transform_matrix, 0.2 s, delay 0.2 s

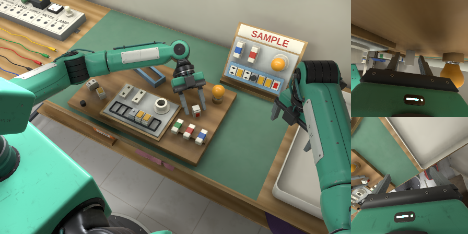R 604 -361 219, 0 1 -100, -28 -96 -1, 110. L 606 -40 49, -44 -68 -58, 84 -55 1, 52. Camera 68 -448 942, 43 40 -81, 64 -77 -4
right matrix: 0.961 -0.278 -0.001 0.604 -0.278 -0.961 0.006 -0.361 -0.003 -0.005 -1.000 0.219; gripper: 0.110
left matrix: 0.323 0.836 -0.445 0.606 0.482 -0.549 -0.682 -0.040 -0.814 0.006 -0.580 0.049; gripper: 0.052

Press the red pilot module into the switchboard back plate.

right matrix: 0.961 -0.278 -0.001 0.604 -0.278 -0.961 0.006 -0.361 -0.002 -0.006 -1.000 0.218
left matrix: 0.481 0.835 -0.267 0.604 0.729 -0.550 -0.406 -0.043 -0.486 0.000 -0.874 0.060
